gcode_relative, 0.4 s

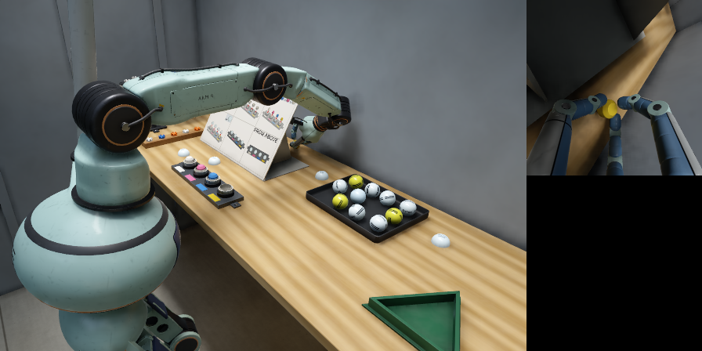R 578 416 41, -21 74 -63, 76 53 37, 22, tips 0 -21 146, 12 7 143, -19 13 146. Base. Camera -10 -802 585, 32 83 -46, 94 -35 0

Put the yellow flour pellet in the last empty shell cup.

G91 G1 X10.7 Y-56.9 Z16.8 A-0.2 B0.0 C-0.5 S7.7
